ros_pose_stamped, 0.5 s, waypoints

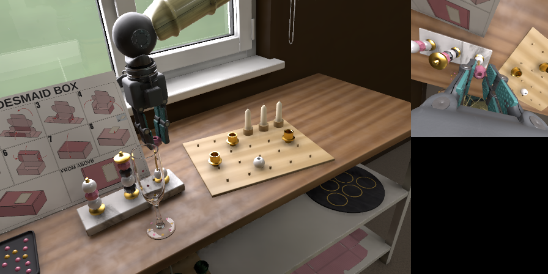R 738 36 920, 0 0 -100, -27 -96 0, 25. Camera 207 423 1286, 59 -62 -51, -75 -65 -8
pose: {position: {x: 0.7380, y: 0.0365, z: 0.9200}, orientation: {x: 0.991, y: -0.136, z: -0.002, w: 0.002}}
gripper: {position: 0.0246}

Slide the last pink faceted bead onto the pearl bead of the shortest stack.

pose: {position: {x: 0.7367, y: 0.0383, z: 0.9140}, orientation: {x: 0.991, y: -0.136, z: 0.000, w: 0.000}}
gripper: {position: 0.0140}
